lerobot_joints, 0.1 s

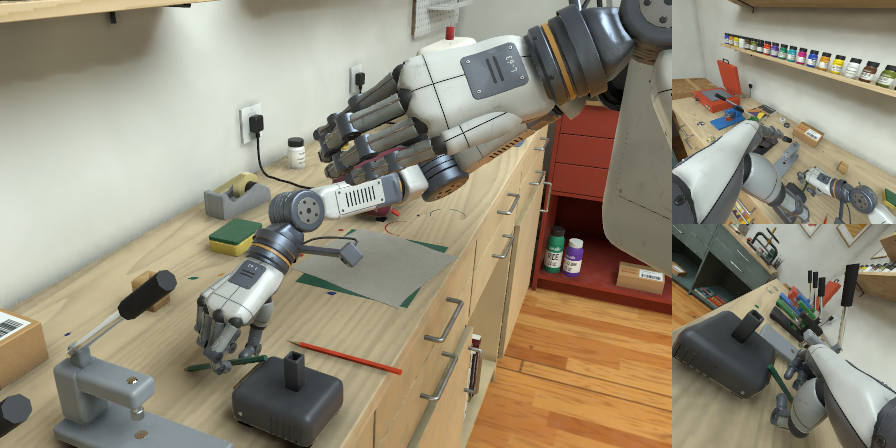R joints 39 30 -37 70 64 -41 -32, 592 -140 931, 27 11 -96, 72 63 27, 11, tips 17 28 106, 18 66 108, 6 43 74, -9 40 66, -21 39 60. L joints 57 28 -24 124 49 -91 82, 467 28 1264, 20 -73 -66, -98 -18 -10, 96, tips 15 12 123, 21 -106 124, 4 -106 125, -13 -107 122, -28 -104 102. Torso joints 674. Camera 683 493 1407, -31 -86 -40, -94 34 0
{"right_j1.pos": 39.0, "right_j2.pos": 30.1, "right_j3.pos": -37.1, "right_j4.pos": 70.5, "right_j5.pos": 64.2, "right_j6.pos": -41.5, "right_j7.pos": -32.5, "right_grip.pos": 12, "right_thumb_x.pos": 17.1, "right_thumb_y.pos": 28.1, "right_thumb_z.pos": 106.5, "right_index_x.pos": 17.6, "right_index_y.pos": 65.6, "right_index_z.pos": 107.7, "right_middle_x.pos": 6.1, "right_middle_y.pos": 43.2, "right_middle_z.pos": 73.7, "right_ring_x.pos": -9.5, "right_ring_y.pos": 40.1, "right_ring_z.pos": 66.3, "right_little_x.pos": -21.3, "right_little_y.pos": 39.0, "right_little_z.pos": 59.6, "left_j1.pos": 57.4, "left_j2.pos": 27.9, "left_j3.pos": -24.4, "left_j4.pos": 124.4, "left_j5.pos": 48.5, "left_j6.pos": -91.2, "left_j7.pos": 81.8, "left_grip.pos": 100, "left_thumb_x.pos": 15.0, "left_thumb_y.pos": 12.0, "left_thumb_z.pos": 123.1, "left_index_x.pos": 21.1, "left_index_y.pos": -105.6, "left_index_z.pos": 124.2, "left_middle_x.pos": 4.0, "left_middle_y.pos": -106.2, "left_middle_z.pos": 125.3, "left_ring_x.pos": -12.6, "left_ring_y.pos": -106.9, "left_ring_z.pos": 121.5, "left_little_x.pos": -28.2, "left_little_y.pos": -104.4, "left_little_z.pos": 102.2, "t1.pos": 673.9}

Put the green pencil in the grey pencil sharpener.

{"right_j1.pos": 38.9, "right_j2.pos": 30.0, "right_j3.pos": -37.2, "right_j4.pos": 70.4, "right_j5.pos": 64.1, "right_j6.pos": -41.3, "right_j7.pos": -32.6, "right_grip.pos": 4, "right_thumb_x.pos": 17.1, "right_thumb_y.pos": 33.1, "right_thumb_z.pos": 106.5, "right_index_x.pos": 17.6, "right_index_y.pos": 60.7, "right_index_z.pos": 107.7, "right_middle_x.pos": 5.7, "right_middle_y.pos": 43.3, "right_middle_z.pos": 73.4, "right_ring_x.pos": -9.5, "right_ring_y.pos": 40.1, "right_ring_z.pos": 66.5, "right_little_x.pos": -21.0, "right_little_y.pos": 39.1, "right_little_z.pos": 59.4, "left_j1.pos": 57.4, "left_j2.pos": 27.9, "left_j3.pos": -24.4, "left_j4.pos": 124.4, "left_j5.pos": 48.5, "left_j6.pos": -91.2, "left_j7.pos": 81.8, "left_grip.pos": 100, "left_thumb_x.pos": 15.0, "left_thumb_y.pos": 12.0, "left_thumb_z.pos": 123.1, "left_index_x.pos": 21.1, "left_index_y.pos": -105.6, "left_index_z.pos": 124.2, "left_middle_x.pos": 4.0, "left_middle_y.pos": -106.2, "left_middle_z.pos": 125.3, "left_ring_x.pos": -12.6, "left_ring_y.pos": -106.9, "left_ring_z.pos": 121.5, "left_little_x.pos": -28.2, "left_little_y.pos": -104.4, "left_little_z.pos": 102.2, "t1.pos": 673.9}
